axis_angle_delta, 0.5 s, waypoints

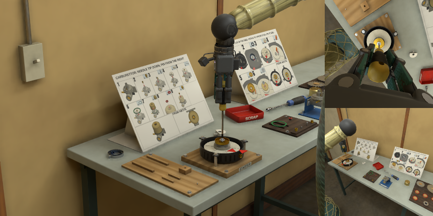R 619 -152 238, 0 0 -100, 64 -77 0, 30. Camera -315 1297 809, 60 -73 -34, -77 -63 -1

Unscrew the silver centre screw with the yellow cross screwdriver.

position: 0.5 -0.1 0.0; rotation: 0.00 -0.01 -1.00 60.5; gripper: 0.0
